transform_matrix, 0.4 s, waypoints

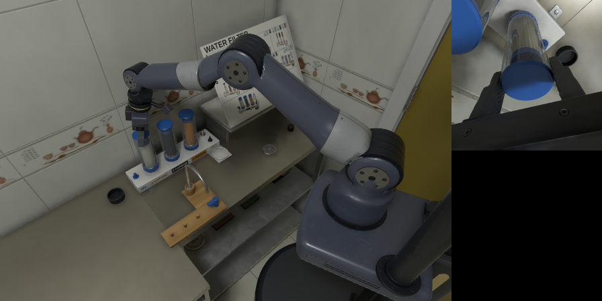R 738 50 974, 17 12 -98, -60 80 -1, 57. Base. Camera 141 544 1614, 35 -62 -71, -89 -46 -3
matrix: -0.782 -0.599 0.170 0.738 -0.587 0.801 0.120 0.050 -0.208 -0.006 -0.978 0.974; gripper: 0.057
base: 0.000 0.000 0.000

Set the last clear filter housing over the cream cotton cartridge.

matrix: -0.782 -0.599 0.170 0.738 -0.587 0.800 0.119 0.050 -0.207 -0.006 -0.978 0.974; gripper: 0.069
